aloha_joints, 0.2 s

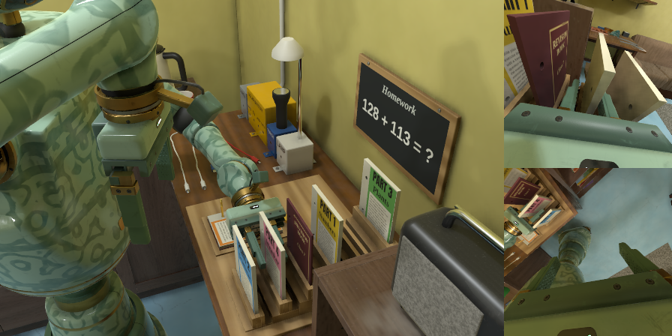R joints 145 60 -110 125 -96 119 -158, 322 -257 397, 0 0 -100, 0 -100 0, 110. L joints 35 27 -63 100 -124 20 -27, 448 -61 104, 39 -88 -26, -91 -40 0, 32. Torso joints 392. Base. Camera 497 -683 738, -10 82 -56, 99 9 -5
[0.607, 0.479, -1.108, 1.752, -2.170, 0.341, -0.475, 0.29, 2.538, 1.047, -1.917, 2.184, -1.683, 2.085, -2.754, 1.00, 0.392, 0.000, 0.000, 0.000]

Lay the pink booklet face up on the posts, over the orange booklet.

[0.612, 0.481, -1.118, 1.746, -2.142, 0.318, -0.488, 0.00, 2.538, 1.047, -1.917, 2.184, -1.683, 2.085, -2.754, 1.00, 0.392, 0.000, 0.000, 0.000]
